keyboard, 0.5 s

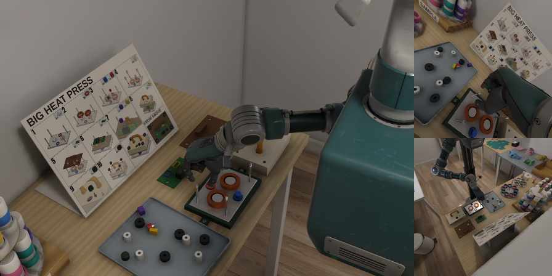R -22 898 855, -1 100 1, -94 -1 34, 19, tips 15 23 124, 15 71 126, 6 43 74, -10 40 66, -22 39 60. Base. Camera 1024, -1 66 75, 100 1 0

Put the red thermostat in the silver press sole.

> a89 f27 s53 q6 x1
